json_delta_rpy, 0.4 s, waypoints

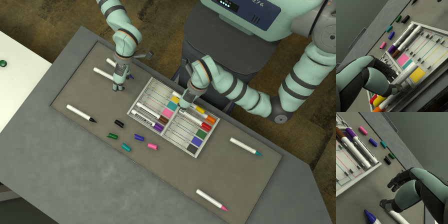R 387 -236 879, 0 0 -100, 100 9 0, 30, tips 13 18 104, 18 60 105, 3 61 105. L 328 -7 885, -15 1 -99, -99 1 15, 11, tips 13 -25 105, 19 -48 106, 4 -49 106. Base. Camera 560 65 1893, -16 -10 -98, -54 84 0

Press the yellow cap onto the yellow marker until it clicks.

{"right": {"position": {"x": 0.3, "y": -2.3, "z": -0.7}, "rotation": {"roll": 0.1, "pitch": 0.0, "yaw": 0.0}, "thumb": {"thumb_x": 0.5, "thumb_y": 0.4, "thumb_z": 0.3}, "index": {"index_x": 0.0, "index_y": -0.8, "index_z": 0.0}}, "left": {"position": {"x": 0.3, "y": -2.3, "z": -0.1}, "rotation": {"roll": 0.2, "pitch": 0.0, "yaw": -0.1}, "grip": 0.00, "thumb": {"thumb_x": 2.0, "thumb_y": -13.0, "thumb_z": -4.0}, "index": {"index_x": -1.7, "index_y": 8.5, "index_z": -2.9}, "middle": {"middle_x": -0.6, "middle_y": 4.2, "middle_z": -2.3}}, "base": {"forward": 2.0, "left": -66.4, "turn_left": -0.1}}
